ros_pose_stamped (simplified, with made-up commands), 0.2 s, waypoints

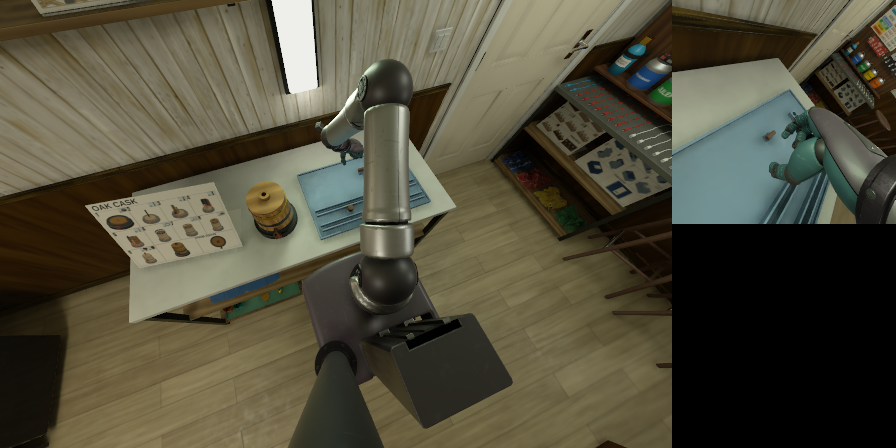R 615 -159 161, 0 0 -100, 38 -92 0, 27, tips 15 17 125, 15 76 126, 6 43 74, -10 40 66, -22 39 60. Base. Camera 1 132 918, 41 -15 -90, -35 -94 0
pose: {position: {x: 0.6147, y: -0.1595, z: 0.1615}, orientation: {x: -0.981, y: -0.195, z: -0.002, w: 0.000}}
gripper: {position: 0.0273}
thumb: {thumb_x: 0.0152, thumb_y: 0.0173, thumb_z: 0.1246}
index: {index_x: 0.0151, index_y: 0.0759, index_z: 0.1256}
middle: {middle_x: 0.0062, middle_y: 0.0434, middle_z: 0.0744}
ring: {ring_x: -0.0098, ring_y: 0.0403, ring_z: 0.0663}
little: {little_x: -0.0217, little_y: 0.0389, little_z: 0.0600}
base: {forward: 0.0000, left: 0.0000, turn_left: 0.000}

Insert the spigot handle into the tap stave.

pose: {position: {x: 0.6311, y: -0.2356, z: 0.1120}, orientation: {x: -0.999, y: -0.051, z: -0.002, w: 0.000}}
gripper: {position: 0.0279}
thumb: {thumb_x: 0.0150, thumb_y: 0.0171, thumb_z: 0.1245}
index: {index_x: 0.0150, index_y: 0.0761, index_z: 0.1256}
middle: {middle_x: 0.0065, middle_y: 0.0434, middle_z: 0.0748}
ring: {ring_x: -0.0098, ring_y: 0.0405, ring_z: 0.0651}
little: {little_x: -0.0214, little_y: 0.0389, little_z: 0.0603}
base: {forward: 0.0000, left: -0.0003, turn_left: 0.000}
